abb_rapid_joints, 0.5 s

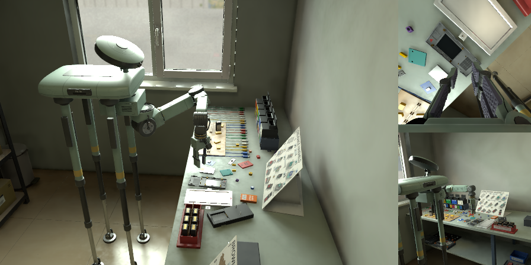R joints -38 106 77 126 69 90 -37, 554 -176 906, 0 -1 -100, -79 -62 1, 31. Torso joints 609. Base. Camera 639 -1603 1809, -6 89 -46, 100 6 0
MoveAbsJ [-38.2,106.2,77.2,125.6,69.4,90.0,-37.4], vmax, fine, tool0;
g_MoveTo 30.6;
Set_torso [608.8];
Set_base [0.0,0.0,0.0];

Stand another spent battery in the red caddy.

MoveAbsJ [-64.7,104.9,74.6,130.1,68.8,91.8,-40.0], vmax, fine, tool0;
Set_torso [608.0];
Set_base [0.1,-0.1,0.0];
